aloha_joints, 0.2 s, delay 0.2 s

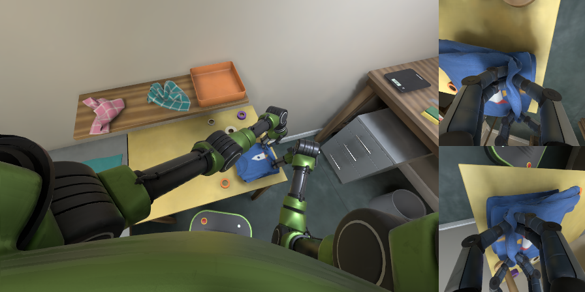R joints 11 -5 108 -6 -87 -127, 438 -244 65, -7 45 -89, -46 78 43, 1, tips 0 -8 142, 12 10 145, -12 10 145. L joints -39 48 29 23 -63 139, 541 -195 65, -20 22 -96, 22 -94 -26, 2, tips 0 8 142, 12 -12 146, -12 -10 145. Torso joints 670. Base. Camera 95 7 876, 45 6 -89, 13 -99 0
[-0.683, 0.836, 0.514, 0.396, -1.091, 2.418, 0.02, 0.000, 0.008, 0.142, 0.012, -0.012, 0.146, -0.012, -0.010, 0.145, 0.199, -0.088, 1.882, -0.102, -1.521, -2.219, 0.01, 0.000, -0.008, 0.142, 0.012, 0.010, 0.145, -0.012, 0.010, 0.145, 0.670, 0.000, 0.000, 0.000]

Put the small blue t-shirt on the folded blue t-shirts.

[-0.676, 0.784, 0.622, 0.428, -1.104, 2.409, 0.00, 0.000, -0.006, 0.134, 0.012, 0.004, 0.139, -0.012, 0.004, 0.139, 0.220, -0.075, 1.878, -0.098, -1.527, -2.240, 0.00, 0.000, 0.007, 0.134, 0.012, -0.004, 0.139, -0.012, -0.004, 0.139, 0.670, 0.000, 0.000, 0.000]
